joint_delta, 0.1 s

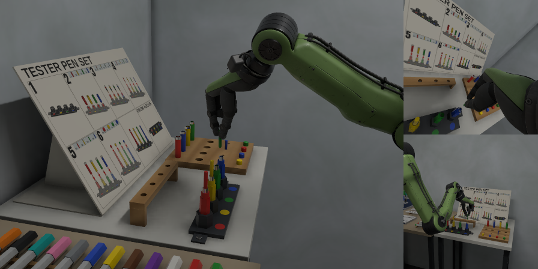R joints 3 25 122 -92 40, 467 -313 985, 4 -4 -100, 83 -56 5, 0, tips 15 39 125, 16 55 126, 6 44 67, -10 41 60. Torso joints 812. Camera 269 366 1208, 31 -90 -31, -94 -34 3

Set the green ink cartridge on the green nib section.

R485455542502422501t501509497i501492497m500500499r500500500
